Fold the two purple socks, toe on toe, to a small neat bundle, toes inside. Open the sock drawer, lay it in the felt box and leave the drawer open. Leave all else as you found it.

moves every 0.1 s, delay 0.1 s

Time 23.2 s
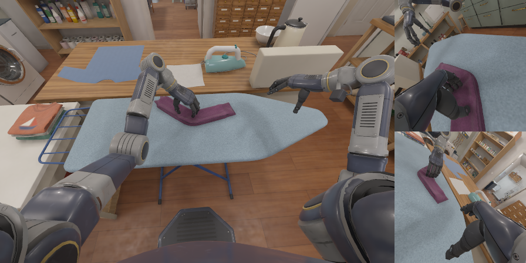C555 R582597358488599512431483570096t515488623i521606624m504606625r487607621l472601604e606597275 L486623366501600500403500525052t515486625i521419626m504420625r487423621l472420610e448596305

Lt500495500i500505500m500505500r500505500l500504500
Li500505500m500506500r500505500l500504500
Lt500495500i500506500r500505500l500504500
Lt500495500i500506500m500506500r500505500l500504500
Lt500494500i500506500m500506500r500505500l500504500
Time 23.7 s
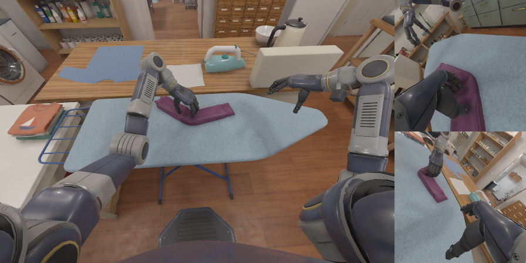C555 R582597358488599512431483570096t515488623i521606624m504606625r487607621l472601604e606597275 L486623366501600501403500525043t515483625i521424626m504426626r487431621l472426609e448596305

Lt500494500i500507500m500506500r500505500l500505500
Lt500494499i500507499m500506499r500505500l500505500
Lt500493499i500508499m500506499r500505500l500506500
Lt500494500i500508500m500506500r500505500l501506500
Lt500495500i500506500r500505500l501506500
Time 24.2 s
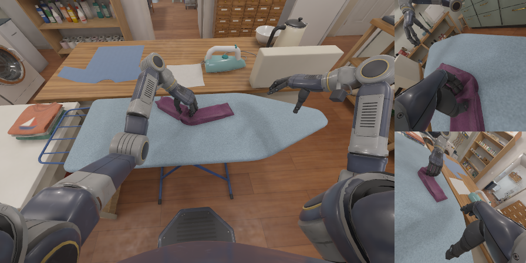C555 R582597358488599512431483570096t515488623i521606624m504606625r487607621l472601604e606597275 L486623366501600500403500525028t515476624i521431626m504434625r487439621l472434610e448596305

Lt500495500i500502499m500505500r500505500l500506500
Lt500494500m500506500r500505500l500506500
Lt500494500m500506500r500505500l500506500
Lt500493500m500506500r500505500l500506500
Lt500492499i500499500m500506499r500505500l500506500
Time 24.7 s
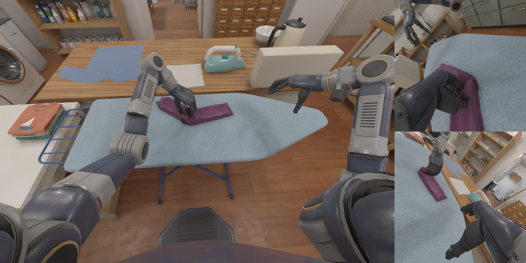C555 R582597358488599512431483570096t515488623i521606624m504606625r487607621l472601604e606597275 L486623366500600501403500525018t515471625i521433625m504441626r487446622l472444610e448596305

Lt500491499m500507499r500505500l500506499
Lt501492499m500507499r500504500
Lt501493499m500501499
Lt500493500
Lt500493499
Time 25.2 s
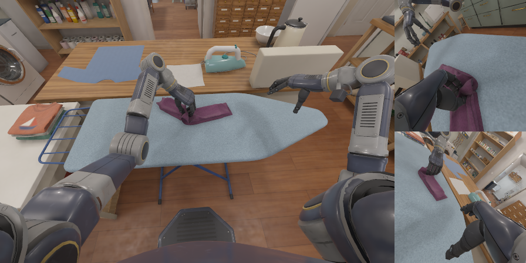C555 R582597358488599512431483570096t515488623i521606624m504606625r487607621l472601604e606597275 L486623366500600501403500525009t515463625i521433625m504444626r487452622l472451609e448596305

Lt500496499m500502500r500494500l500497501
R499499499 Lt502482493i500508499m500507498r500492500l500492500
Lt504469485i499515496m501511495
Lt505462478i499519493m501513493r500497500
hold
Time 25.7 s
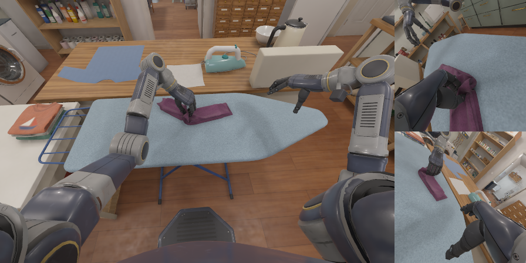C555 R582597358488599512431483570096t515488623i521606624m504606625r487607621l472601604e606597275 L486623366500600501403500525002t515457624i521437625m504444626r487445622l472444609e448596305

Lr500501500
hold
Lt505465480
L499499498
L499484498499501500500
L499468497
L497459494497500501500m502515494
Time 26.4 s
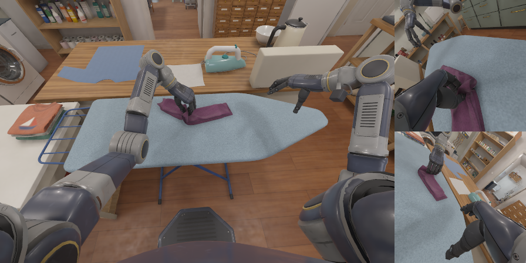C555 R582597358488599512431483570096t515488623i521606624m504606625r487607621l472601604e606597275 L486619365500600500403500526001t515456623i520437624m503443626r487445622l472443609e448595306

L495459490495500502500
L493460488493500502500m501515493e485477512
L492462487491500502500e466472512
L490463486490500502500e461466512
L490463485490499502500e464462510
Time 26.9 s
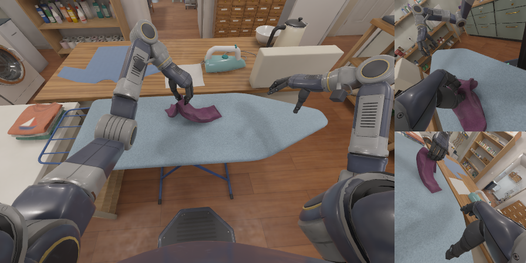C555 R582597358488599512431483570096t515488623i521606624m504606625r487607621l472601604e606597275 L483599360497599490403500526001t515456624i520437624m504442627r487446622l472443609e442584312

L491463484490499502500e469460507
L491463484490500502500e474457504
L491462484490500502500e477452502
L491465486491499502500e482454500
L494479491494499501500e490470499
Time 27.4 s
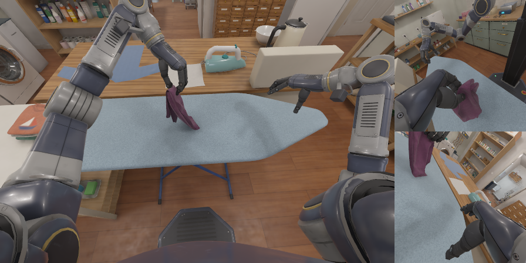C555 R582597358488599512431483570096t515488623i521606624m504606625r487607621l472601604e606597275 L478576351492595470403499526001t515456623i520437624m504442627r487446622l472443609e425561315

Le499489500
L499499499
hold
hold
hold
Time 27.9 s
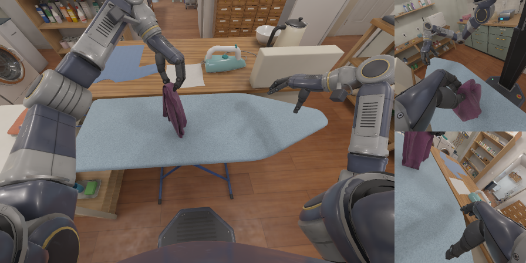C555 R582597358488599512431483570096t515488623i521606624m504606625r487607621l472601604e606597275 L477573349491594467403500525001t515456623i520437624m504442627r487446622l472443609e423553314

hold
hold
L515501494
L531503490
L535508489
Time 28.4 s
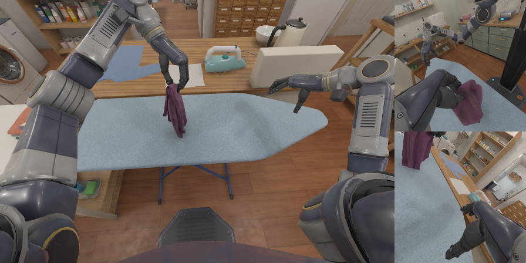C555 R582597358488599512431483570096t515488623i521606624m504606625r487607621l472601604e607597275 L482573348491594467403500525001t515456623i520437624m504442627r487446622l472443609e424554315

L532514490
L530519491
L529520491e512509502
L529521491
L530521491
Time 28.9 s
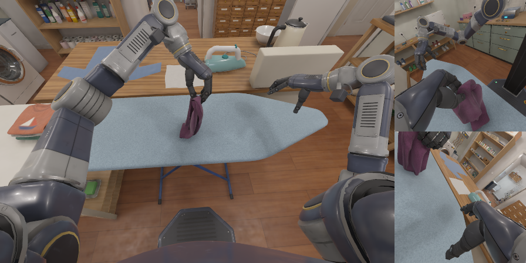C555 R582597358488599512431483570096t515488623i521606624m504606625r487607621l472601604e606597275 L500583344491594467403500525001t515456623i520437624m504442627r487446622l472443609e431559316

L530522491
L529521491
L527521491
L523520492501501498500
L506515496502504492500
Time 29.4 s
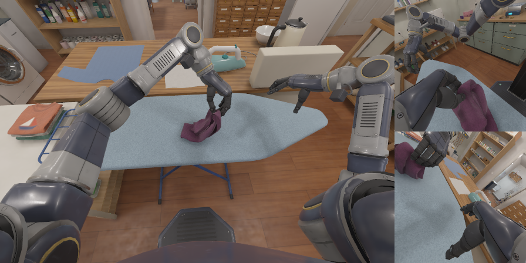C555 R582597358488599512431483570096t515488623i521606624m504606625r487607621l472601604e606597275 L516595339491594467403500526001t515456623i520437624m504442627r487446622l472443609e440566317

L488510501502506486500i500517494e482516494
L474508504504508483500
L468508505507509481500
L469511504510509482500l500501500
L472514503513508484500
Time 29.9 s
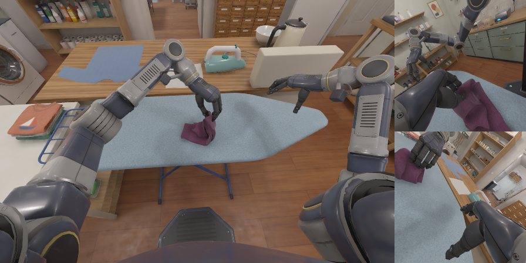C555 R582597358488599512431483570096t515488623i521606624m504606625r487607621l472601604e606597275 L508601341515596475411524540001t516455623i521436625m504442627r487446622l472443609e431576313

L475516503513507485500
L476517503511505487500
L479519503507503490500e486515487
L482520503502502493500
L483520503499501495500m501516493
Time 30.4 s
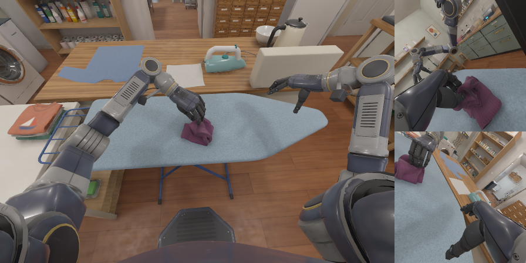C555 R582597358488599512431483570096t515488623i521606624m504606625r487607621l472601604e606597275 L497610344535593491423534553001t517455623i521436625m503442627r487446622l472444609e420588305

L485518503498500496500
L490511501
L496503499500500499500
Lr500501500
hold
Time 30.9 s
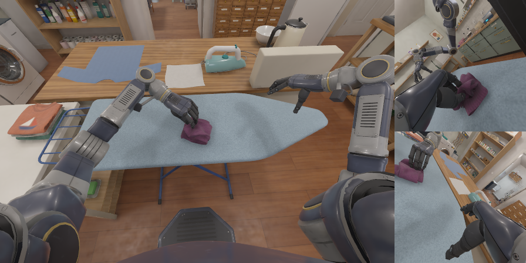C555 R582597358488599512431483570096t515488623i521606624m504606625r487607621l472601604e606597275 L492617345541590489425540553000t516455623i521436625m502443627r487446622l472444609e418592302

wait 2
Lt502479489i499512496m503507495r500495500l500495501
Lt500505498i499500499m502493498r500486500l500489501
Lt499524501i500491501m502488499r500481500l500483501
Lt498527501i500489501m501486499r501487500l500488500
Lt499522502m500488500r500492500l501491499
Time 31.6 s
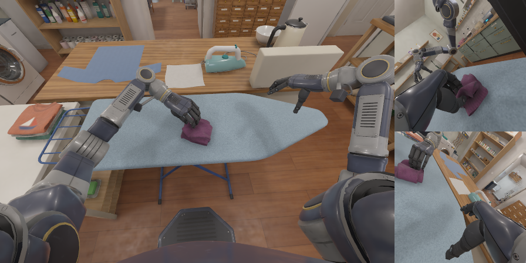C555 R582597358488599512431483570096t515488623i521606624m504606625r487607621l472601604e606597275 L492617345541591489425540553021t516468624i521431625m504434625r487430622l472430610e418592302

Lt499508500i500497500m500494500l501495499
Lt500501500
L498499499
L489495502t500499500
L479488504
